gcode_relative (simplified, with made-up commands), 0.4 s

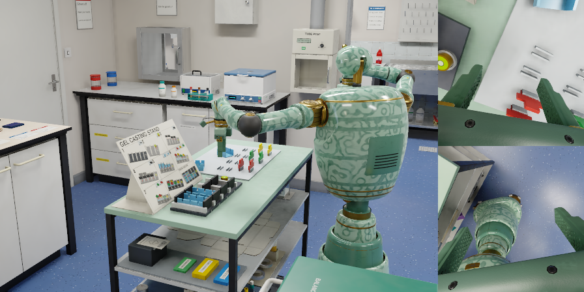R 409 -216 236, 0 0 -100, 0 -100 0, 110. L 294 546 111, -1 -1 -100, 83 -55 0, 74. Base. Camera -1635 1361 741, 89 -37 -28, -38 -92 0

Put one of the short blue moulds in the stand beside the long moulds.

T2 G91 G1 X68.1 Y54.0 Z-4.4 A0.2 B0.1 C3.6 S73.7
